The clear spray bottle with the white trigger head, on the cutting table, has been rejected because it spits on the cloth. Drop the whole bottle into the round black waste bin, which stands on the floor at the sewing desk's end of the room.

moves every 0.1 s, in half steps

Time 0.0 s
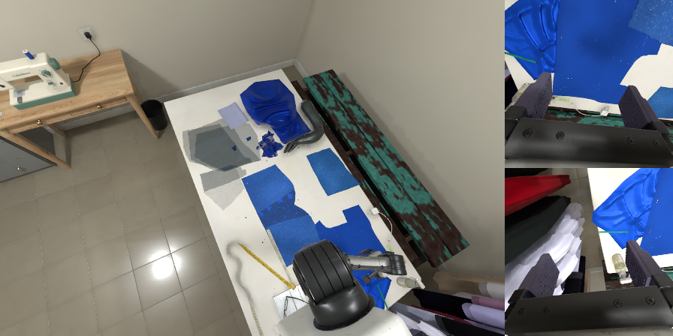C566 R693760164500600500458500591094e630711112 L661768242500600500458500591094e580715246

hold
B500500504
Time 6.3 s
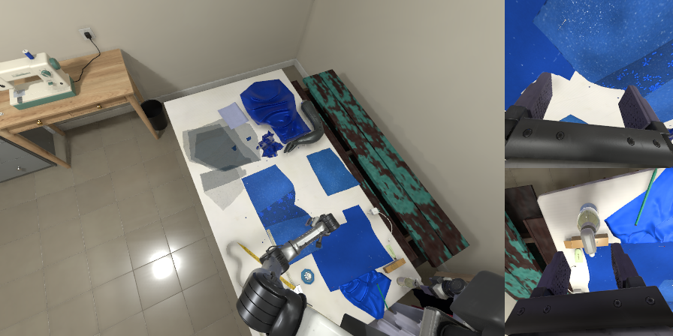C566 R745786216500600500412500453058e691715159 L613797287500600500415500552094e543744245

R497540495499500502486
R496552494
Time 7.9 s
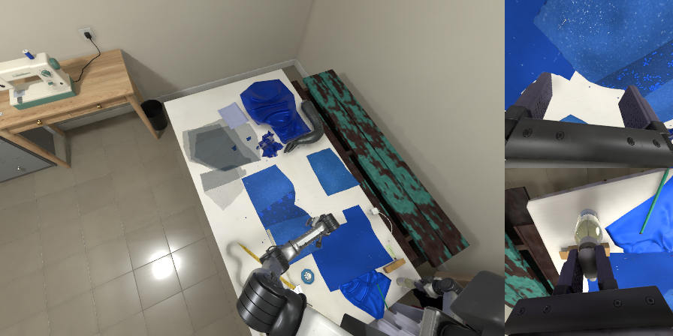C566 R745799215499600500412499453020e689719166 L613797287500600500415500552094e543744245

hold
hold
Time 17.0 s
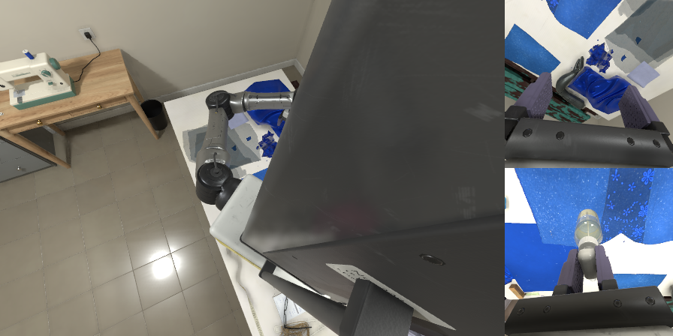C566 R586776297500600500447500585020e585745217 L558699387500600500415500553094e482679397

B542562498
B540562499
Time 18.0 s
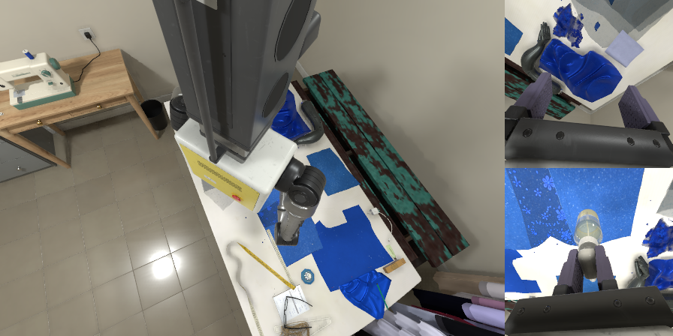C566 R559776356500600500447500585020e558745276 L532699447500600500416500554094e456679457

B517527500
B514521500
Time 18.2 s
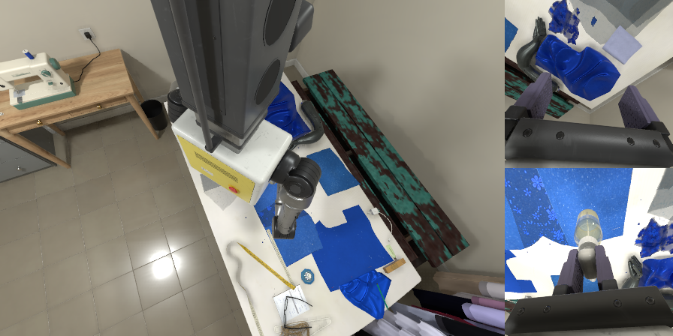C566 R557776362500600500447500585020e555745282 L530699453500600500416500554094e453679463

B510515500
B506509500
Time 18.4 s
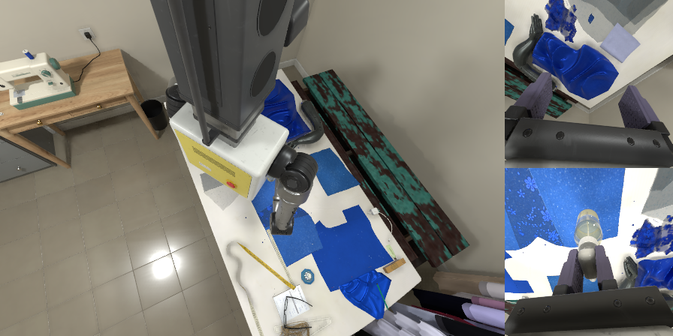C566 R555776366500600500447500585020e553745286 L528699457500600500416500554094e451679467

hold
B501501502
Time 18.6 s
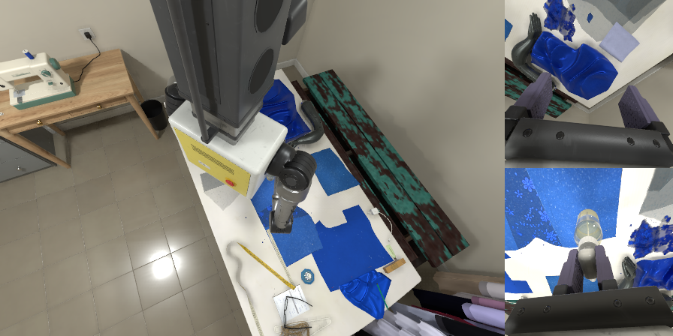C566 R555776367500600500447500585020e553745287 L527699458500600500416500554094e451679468

B500502504
B501503508
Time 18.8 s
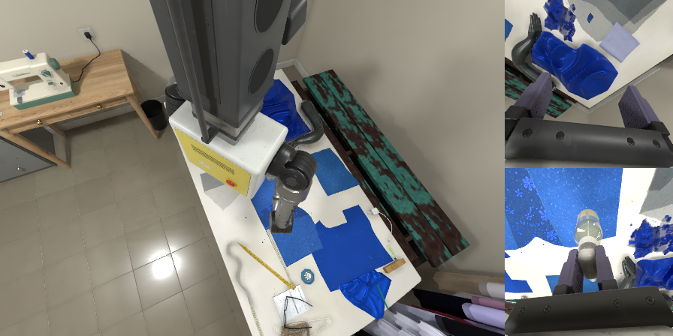C566 R555776367500600500447500585020e553745287 L527699458500600500415500553094e450679468

B503504511
B504505514
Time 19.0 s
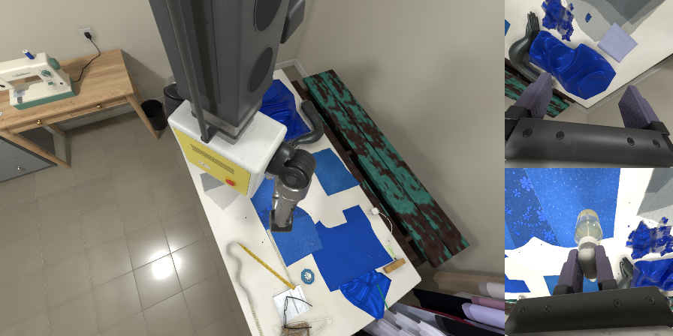C566 R554776369500600500446500584020e553745289 L525699459500600500415500552094e448679468

B505506517
B505508521
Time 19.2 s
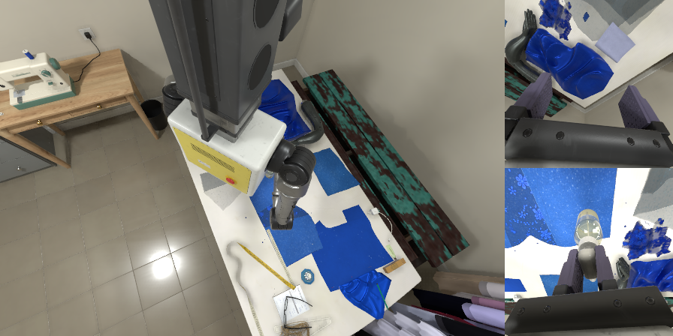C566 R552776372500600500444500583020e554745292 L521699461500600500413500550094e444679468

B506509524
B508510527
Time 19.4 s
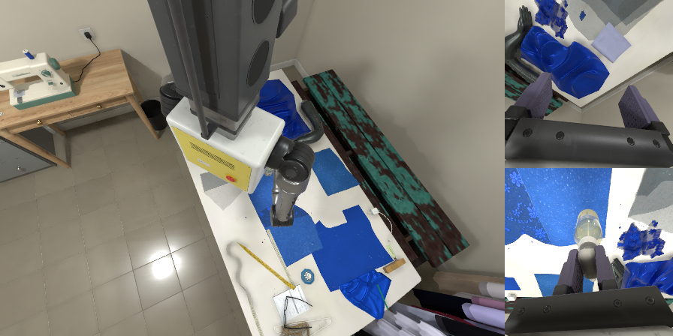C566 R550776375500600500441500581020e554745296 L516699464500600500412500547094e439679469

B509512529
B510514532
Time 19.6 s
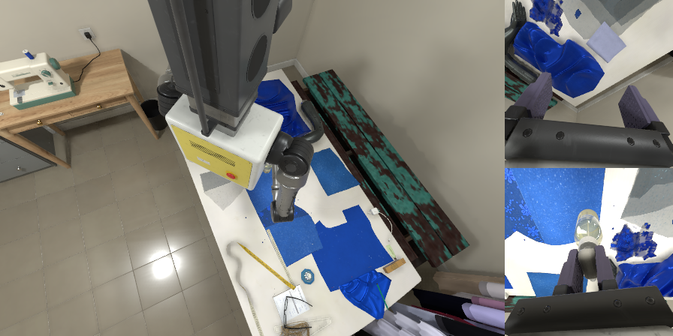C566 R548776381501600500438500578020e555745301 L510699468500600500410500543094e432679469

B512515535
B514516538
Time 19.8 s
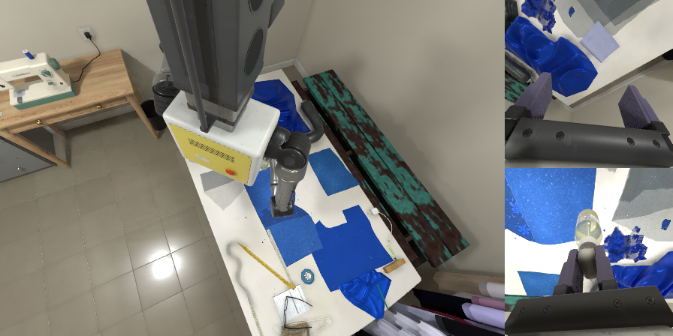C566 R544776387500600500434500575020e555745308 L502699472500600500408500539094e424679469

B517517540
B519519543
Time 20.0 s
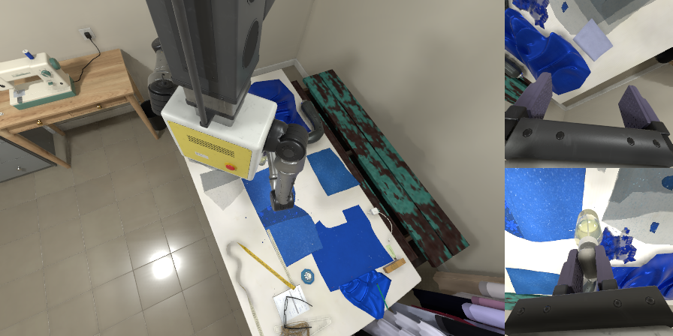C566 R540776394500600500430500571020e556745316 L493699477500600500406500533094e416679470

B521521545
B524522548
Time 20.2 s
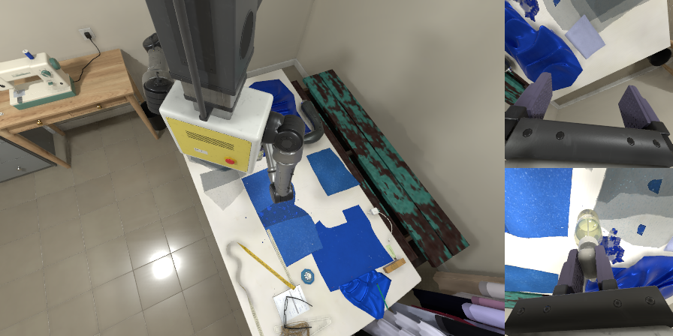C566 R534776403500600500425500567020e555745326 L482699482500600500404500527094e406679470

B528523550
B531524553
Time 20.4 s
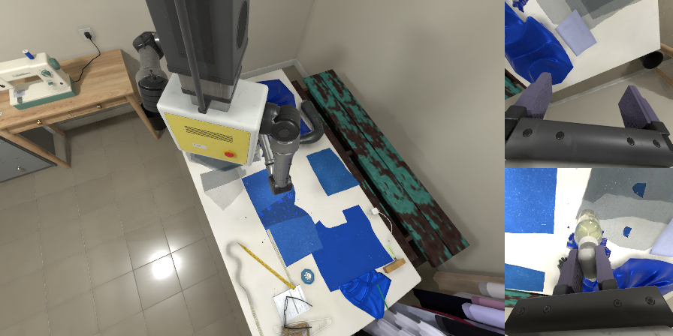C566 R528776413501600500421501561020e554745337 L471699488500600500402500520094e395679471

B534525555
B538526557
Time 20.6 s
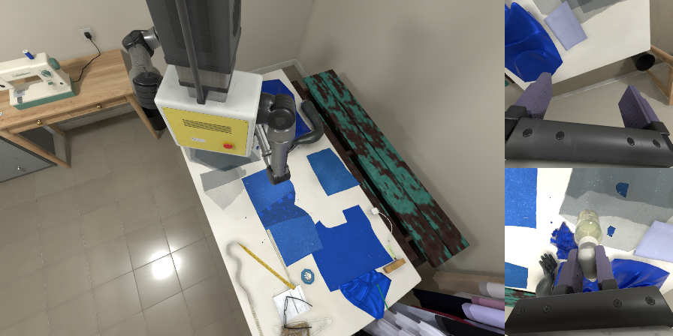C566 R521776424500600500416500555020e553745351 L457699495500600500401500513094e383679471

B542526559
B546526560
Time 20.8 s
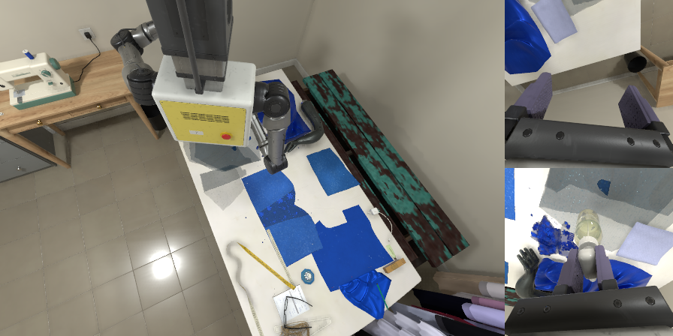C566 R512776437500600500412500547020e550745366 L443699502500600500400500504094e371679472

B550526562
B554525564
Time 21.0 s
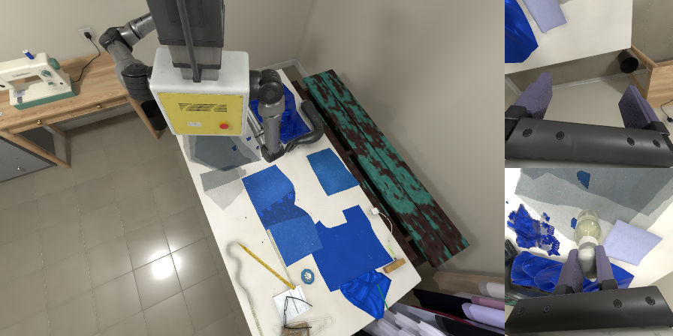C566 R502776450501600500408501539020e546745383 L428699508500600500400500495094e359679473

B558523565
B562521566
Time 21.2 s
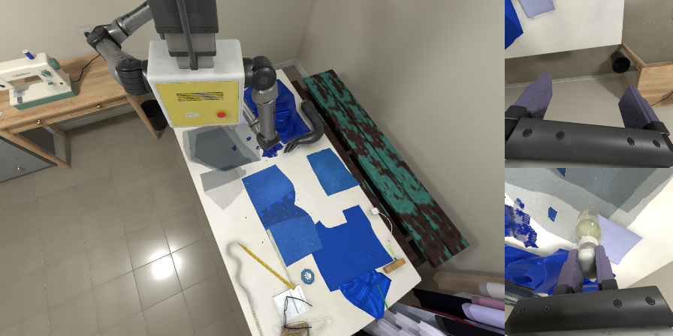C566 R491776464500600500405500531020e541745402 L411699516500600500401500486094e346679474

B565519568
B568517569
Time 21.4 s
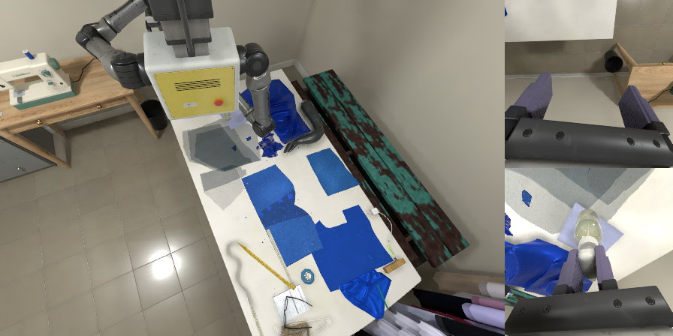C566 R479776479501600500402500521020e535745422 L395699523500600500403500477094e334679475

B572514570
B575511570
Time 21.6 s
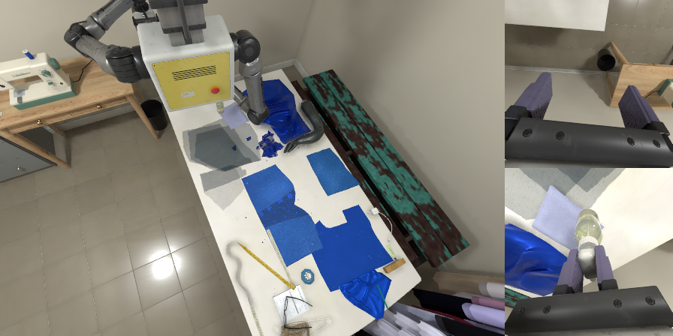C566 R467776494500600500401500511020e528745443 L378699529500600500406500467094e323679475

B577507571
B579503572
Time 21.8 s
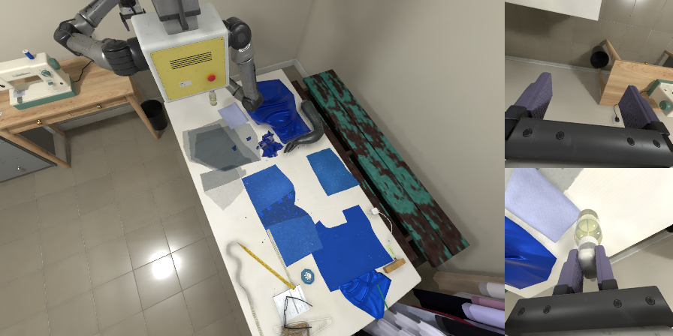C566 R453776510500600500400500501020e520745465 L362699536500600500409500457094e312679477

B580499573
B580495572
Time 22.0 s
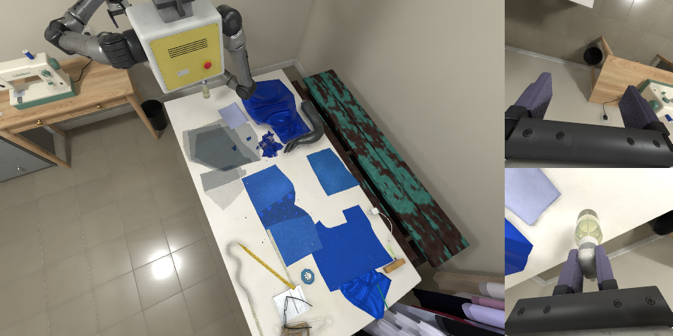C566 R439776526500600500400500491020e510745488 L346699542500600500414500448094e302679477

B580491572
B580487573
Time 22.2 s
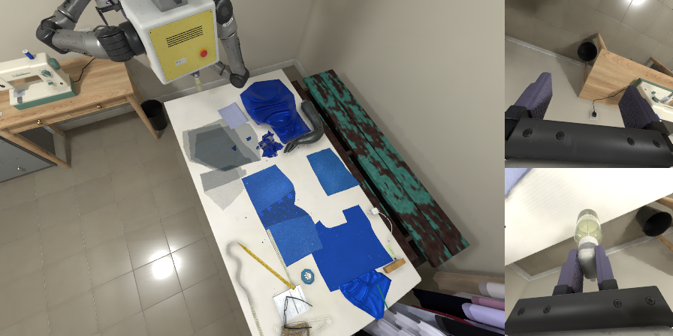C566 R426776540500600500402501480020e500745510 L331699546500600500420500440094e294679478

B579482573
B577478572
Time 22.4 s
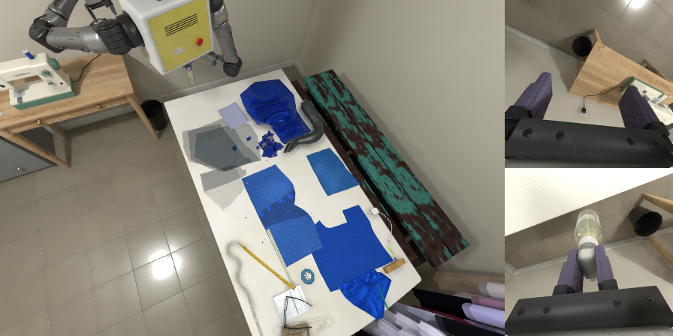C566 R411776554500600500405500470020e489745533 L317699551500600500427500432094e288679479

B575475572
B573472571
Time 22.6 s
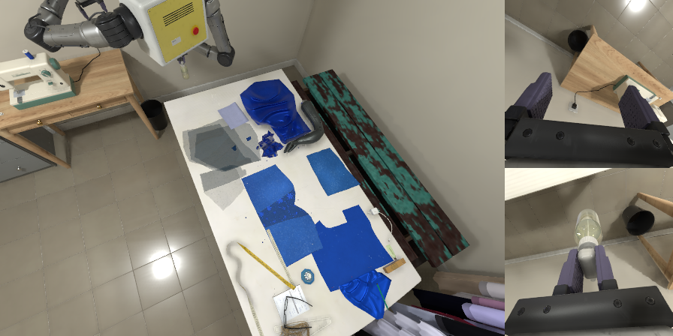C566 R398776568500600500408501461020e477745554 L304699554500600500434500424094e283679480

B570468571
B565465570
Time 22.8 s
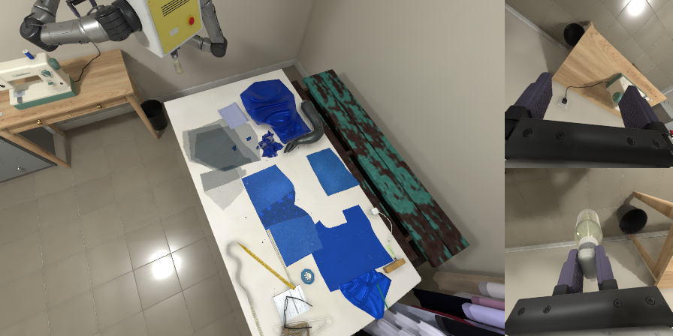C566 R385776580500600500413500451020e465745574 L293699557500600500443500418094e279679480

B561464569
B557463567
